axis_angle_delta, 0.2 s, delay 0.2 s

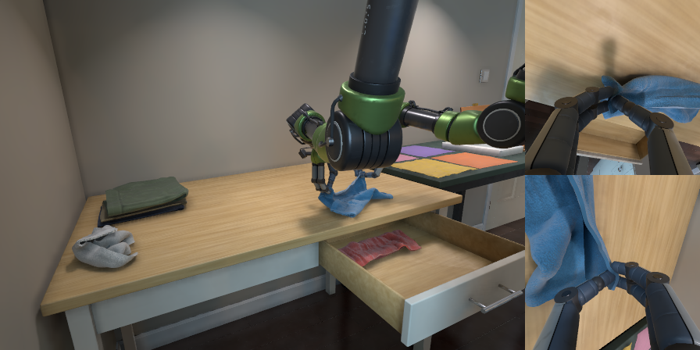R 604 -168 898, 57 18 -80, 76 24 60, 0, tips 0 -4 142, 12 6 144, -12 7 144. L 538 20 893, -7 -10 -99, 36 -93 7, 0, tips 0 7 142, 12 -7 144, -12 -9 145. Base. Camera -201 533 1184, 90 -36 -26, -38 -92 -5

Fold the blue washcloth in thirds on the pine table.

right position: 4.5 1.2 0.0; rotation: 0.19 -0.94 -0.30 2.4; thumb: 0.0 1.7 -1.0; index: 0.0 -1.4 -0.7; middle: 0.0 -1.5 -0.7
left position: 4.5 1.4 0.1; rotation: 0.08 0.81 -0.58 2.6; thumb: 0.0 -1.8 -1.0; index: 0.0 1.5 -0.7; middle: 0.0 1.6 -0.7
base: 0.0 0.0 0.0
